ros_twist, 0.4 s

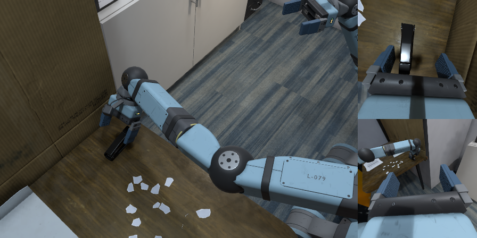R 554 -86 283, 57 82 -7, 82 -57 -2, 94. L 819 432 45, -1 60 -80, 100 2 0, 94. Camera 316 750 847, 38 -47 -80, -78 -63 0

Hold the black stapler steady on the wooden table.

right_twist: {linear: {x: 0.000, y: 0.000, z: 0.000}, angular: {x: 0.00, y: 0.00, z: 0.00}}
right_gripper: {position: 0.094}
left_twist: {linear: {x: -0.043, y: -0.012, z: -0.044}, angular: {x: 0.33, y: 0.02, z: 0.10}}
left_gripper: {position: 0.054}
